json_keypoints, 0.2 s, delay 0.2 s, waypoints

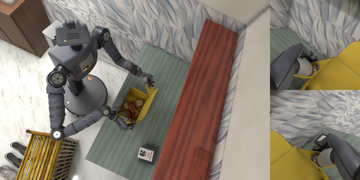R 624 -136 1048, 60 65 -47, 74 -68 1, 0, tips 15 39 124, 21 52 125, 5 52 125, -13 54 121, -27 54 109. L 583 170 1049, 76 -46 -47, -52 -85 0, 0, tips 15 -40 124, 20 -53 125, 4 -54 125, -13 -53 121, -28 -55 109. Base. Camera 557 -409 2190, -5 39 -92, 82 54 18
{"right": {"points": [551.9, -213.8, 1104.2, 616.7, -129.4, 1047.8, 631.4, -143.0, 1048.0], "thumb": [15.0, 39.4, 123.7], "index": [21.0, 52.4, 124.8], "middle": [4.6, 52.4, 125.3], "ring": [-12.7, 53.9, 120.8], "little": [-27.0, 53.8, 109.2]}, "left": {"points": [492.0, 224.8, 1105.0, 577.5, 161.1, 1049.0, 587.9, 178.2, 1049.0], "thumb": [15.1, -40.2, 124.2], "index": [20.5, -53.3, 125.1], "middle": [3.8, -53.5, 124.6], "ring": [-13.0, -53.2, 120.8], "little": [-27.7, -55.2, 108.6]}, "base": [0.0, 0.0, 0.000]}

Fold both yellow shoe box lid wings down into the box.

{"right": {"points": [516.2, -175.4, 1091.9, 607.2, -111.0, 1046.4, 617.3, -128.2, 1046.5], "thumb": [17.1, 55.2, 117.4], "index": [20.0, 44.7, 121.1], "middle": [4.0, 46.1, 121.6], "ring": [-12.6, 54.0, 120.8], "little": [-27.4, 52.9, 109.0]}, "left": {"points": [467.4, 177.9, 1091.9, 572.5, 140.5, 1046.8, 577.5, 159.9, 1046.8], "thumb": [16.4, -56.0, 118.2], "index": [20.0, -46.0, 122.6], "middle": [4.3, -50.2, 123.5], "ring": [-12.1, -49.5, 120.3], "little": [-27.4, -54.2, 108.8]}, "base": [-0.4, 0.0, 0.000]}
